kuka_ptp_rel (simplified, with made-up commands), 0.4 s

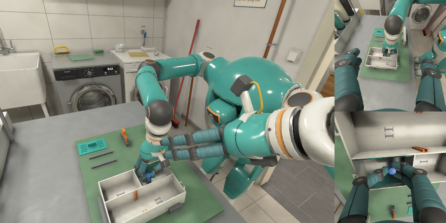R joints 110 22 -77 76 -93 86 -104, 507 79 57, 10 -1 -99, 99 1 10, 5, tips 0 -11 144, 12 10 145, -12 12 146. L joints 70 70 -3 90 -57 97 -131, 481 240 323, 8 -80 -59, -100 -6 -4, 126, tips 0 75 145, 12 -74 147, -12 -74 147. Torso joints 436. Base. Camera 686 441 537, -46 -73 -50, -87 49 7

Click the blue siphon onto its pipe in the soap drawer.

R: PTP_REL {A1 0.65, A2 0.43, A3 0.48, A4 0.48, A5 0.57, A6 0.68, A7 0.16}
R: GRIP(10.7)
R: SET_thumb({thumb_x 0.0, thumb_y -13.8, thumb_z 5.3})
R: SET_index({index_x 0.0, index_y 10.9, index_z 3.4})
R: SET_middle({middle_x 0.0, middle_y 12.3, middle_z 3.4})
L: PTP_REL {A1 -0.21, A2 0.08, A3 0.13, A4 0.36, A5 0.07, A6 -0.14, A7 0.17}
